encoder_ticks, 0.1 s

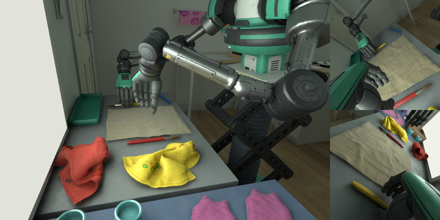R joints 45 39 -43 74 87 -74 -74, 513 -195 745, 0 -1 -100, 3 100 -1, 36, tips 15 21 125, 21 72 125, 4 73 125, -12 73 122, -27 75 109. L joints 36 34 -25 101 75 -90 -54, 460 137 852, 0 0 -100, -3 100 0, 36, tips 15 -21 124, 21 -72 125, 4 -72 125, -12 -73 122, -27 -75 109. Torso joints 239. Base. Camera 562 718 1089, -22 -89 -39, -97 23 2
2560,2491,1559,2895,3033,1202,1201,36,15,21,125,21,72,125,4,73,125,-12,73,122,-27,75,109,2452,2437,1766,3200,2903,1021,1437,36,15,-21,124,21,-72,125,4,-72,125,-12,-73,122,-27,-75,109,239,0,0,2048

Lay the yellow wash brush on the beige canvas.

2558,2489,1558,2892,3032,1205,1198,37,15,21,124,21,72,125,4,73,125,-12,73,122,-27,74,109,2453,2437,1766,3200,2903,1021,1437,36,15,-21,124,21,-72,125,4,-72,124,-12,-72,122,-27,-75,109,239,0,0,2048
